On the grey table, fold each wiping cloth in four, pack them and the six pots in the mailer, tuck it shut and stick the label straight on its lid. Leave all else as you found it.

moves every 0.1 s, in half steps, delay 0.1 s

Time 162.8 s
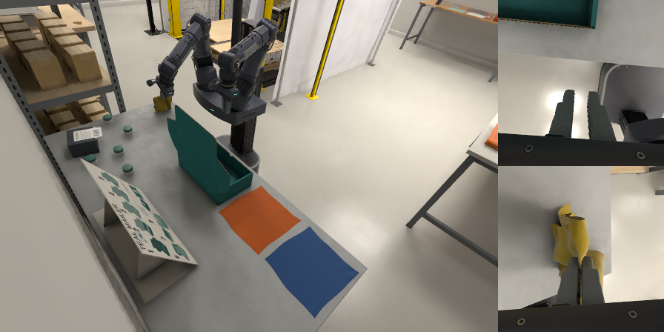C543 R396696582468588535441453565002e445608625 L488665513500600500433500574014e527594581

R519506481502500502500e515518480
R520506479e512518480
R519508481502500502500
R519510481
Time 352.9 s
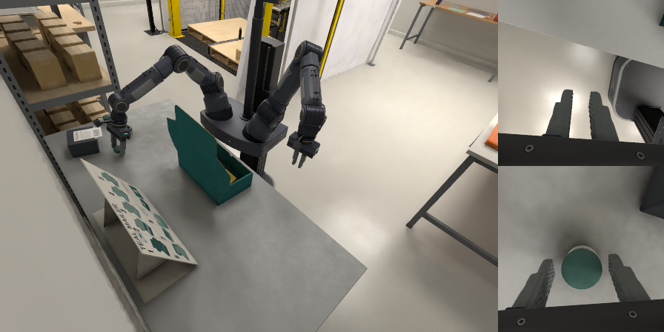C543 R367711484484597480423500564056e431620540 L564675444500600500421500561018e567594520

R499500504500500500497
hold
R500498502500500500497
hold
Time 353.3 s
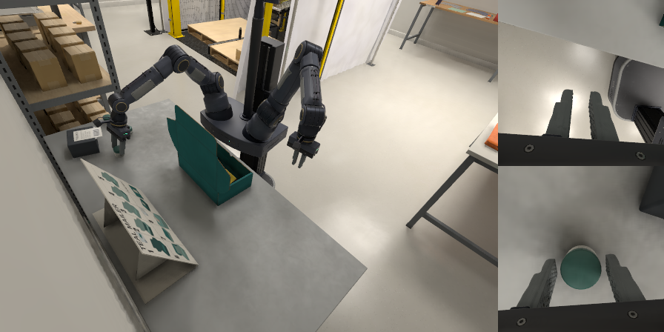C543 R366711484484597480423500564050e431620540 L564675444500600500421500561018e567594520

R500498502500500500497
hold
R500498502500500500497
hold
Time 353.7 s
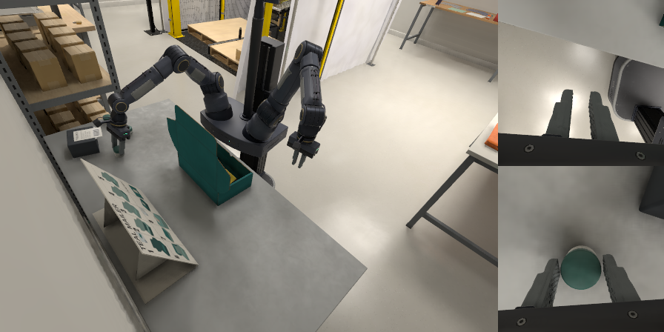C543 R366711484484597480423500564044e431620540 L564675444500600500421500561018e567594520

R502500502500500500497
hold
R502500502500500500497
hold
R500500502500500500497
R500500502500500500497
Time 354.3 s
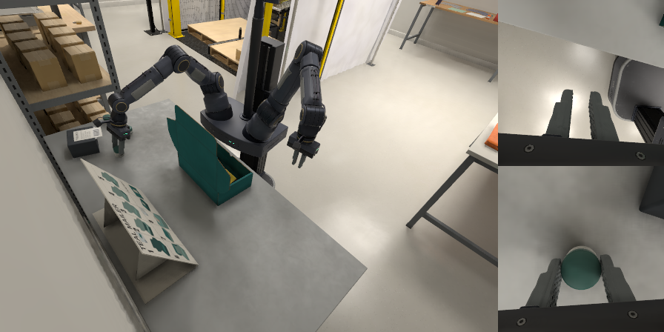C543 R366711484484597481423500564041e431620540 L564675444500600500421500561018e567594520

R500500502500500500497
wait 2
R501476504
R503452507
R507438507
R512442512
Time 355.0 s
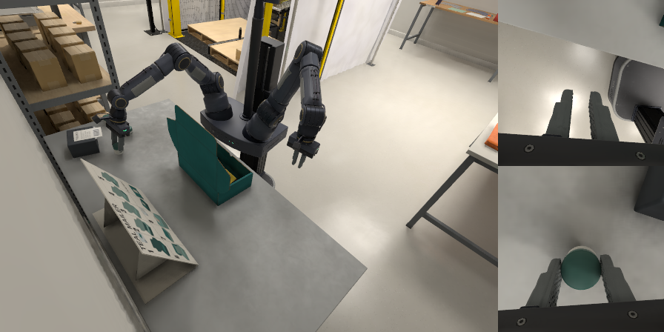C543 R367705485484597481423500564041e432618541 L564675444500600500421500561018e567594520

R527444523498504500500
R545444534500508500500
R564446543500508500500
R573454549500508500500
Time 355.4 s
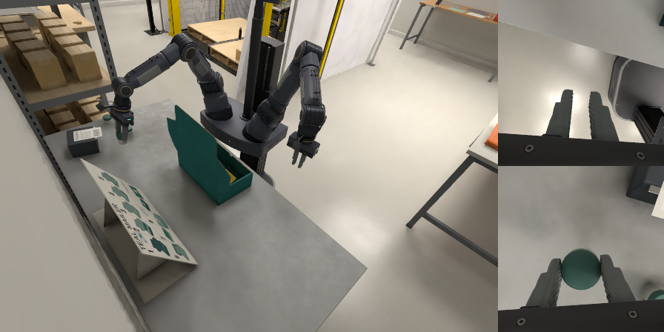C543 R374693489483597481426500567041e438610548 L564675444500600500421500561018e567594520

R579464550500506500500
R578476544e559462546
R582482542
R582486540
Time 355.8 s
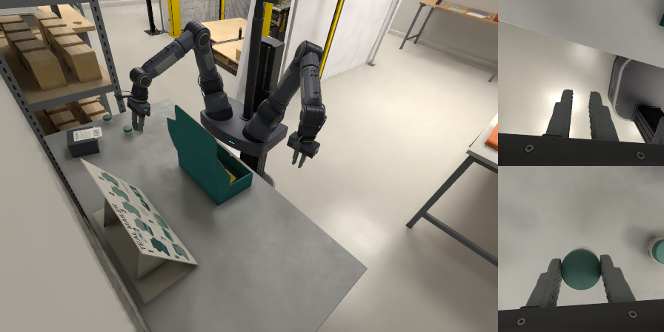C543 R390687499482596481428500569041e451599559 L564675444500600500421500561018e567594520

R585488537
R586492531
R586496519
R585498510
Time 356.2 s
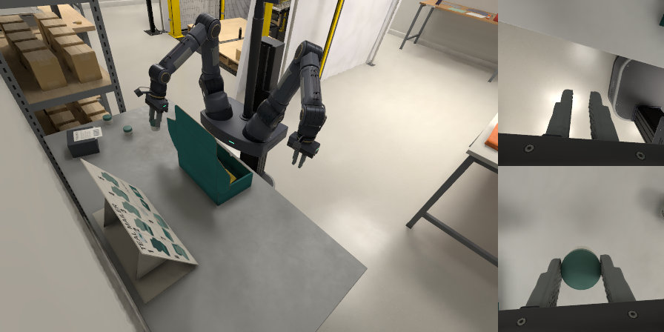C543 R408685506482596481428500569041e461593571 L564675444500600500421500561018e567594520

R591498501
R594498496e556500516
R594500485
R588500474
